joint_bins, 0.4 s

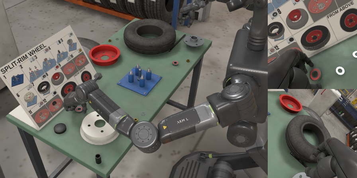R joints 101 100 -79 125 -97 71 -153, 371 -426 167, 0 0 -100, 100 -1 0, 11, tips 15 28 125, 15 65 125, 6 43 73, -10 40 66, -21 39 60. L joints 69 35 -55 67 58 -60 22, 674 237 16, -1 -15 -99, -100 9 0, 30, tips 15 -16 125, 15 -78 126, 6 -44 74, -10 -40 66, -21 -39 60. Torso joints 247. Base. Camera 92 984 940, 29 -69 -66, -92 -38 0

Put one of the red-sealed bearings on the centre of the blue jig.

128 128 128 128 128 128 128 28 128 128 128 128 128 128 128 128 128 128 128 128 128 128 128 128 128 128 128 128 128 128 57 129 122 128 128 133 128 128 128 128 128 128 128 128 128 128 128 128 128 128
